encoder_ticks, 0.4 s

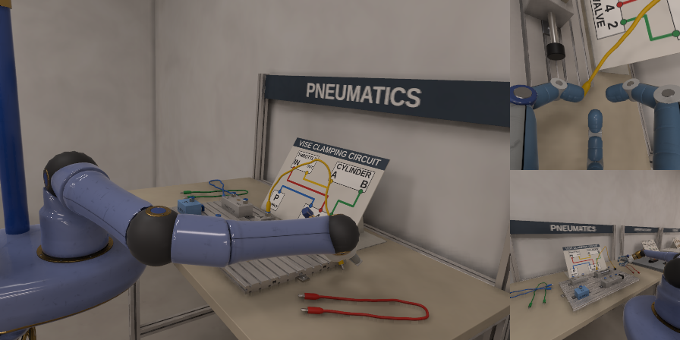R joints 79 95 90 69 -36 59 -9, 627 -254 79, 62 63 -47, 79 -49 38, 28, tips 0 -22 132, 19 11 133, -19 11 132. Torso joints 525. Base. Camera 5 -887 461, 49 84 -23, 87 -50 6
2947,3127,3074,2834,1635,2721,1945,28,0,-22,132,19,11,133,-19,11,132,525,0,0,2048

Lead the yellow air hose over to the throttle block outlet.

2945,3133,3075,2833,1630,2721,1941,29,0,-22,132,20,11,133,-19,11,132,526,0,0,2048
